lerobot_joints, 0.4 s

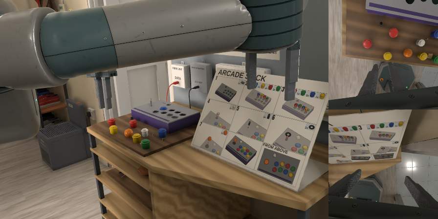R joints 95 33 -84 85 -87 99 -128, 677 -203 272, 0 0 -100, 0 -100 0, 128. L joints 76 85 -86 131 89 -81 75, 388 420 128, -4 -10 -99, 50 -86 6, 30. Torso joints 726. Base. Camera 125 -826 496, 37 88 -31, 91 -41 -8
{"right_j1.pos": 94.7, "right_j2.pos": 33.2, "right_j3.pos": -83.6, "right_j4.pos": 85.1, "right_j5.pos": -86.9, "right_j6.pos": 99.3, "right_j7.pos": -127.6, "right_grip.pos": 100, "left_j1.pos": 76.4, "left_j2.pos": 84.9, "left_j3.pos": -85.6, "left_j4.pos": 130.6, "left_j5.pos": 88.7, "left_j6.pos": -81.4, "left_j7.pos": 75.3, "left_grip.pos": 23, "t1.pos": 726.2, "forward.pos": 0.0, "left.pos": 0.0, "turn_left.pos": 0.0}

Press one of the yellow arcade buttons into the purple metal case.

{"right_j1.pos": 94.7, "right_j2.pos": 33.2, "right_j3.pos": -83.6, "right_j4.pos": 85.1, "right_j5.pos": -86.9, "right_j6.pos": 99.3, "right_j7.pos": -127.5, "right_grip.pos": 100, "left_j1.pos": 84.8, "left_j2.pos": 82.0, "left_j3.pos": -92.8, "left_j4.pos": 132.9, "left_j5.pos": 86.3, "left_j6.pos": -83.1, "left_j7.pos": 74.8, "left_grip.pos": 23, "t1.pos": 726.4, "forward.pos": -0.2, "left.pos": 0.0, "turn_left.pos": 0.0}
